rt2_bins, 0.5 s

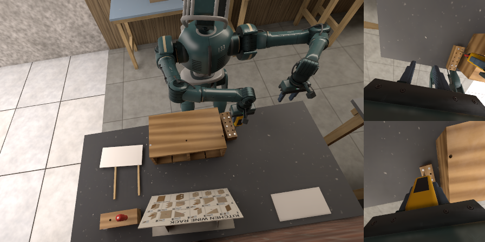R 407 115 217, 1 0 -100, 1 -100 0, 42. L 380 334 317, 0 0 -100, 0 -100 0, 44. Base. Camera 862 -168 1105, -49 -2 -87, 11 99 -8

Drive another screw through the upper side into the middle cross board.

0 134 130 118 128 128 128 180 128 128 128 128 128 128 154 128 128 128
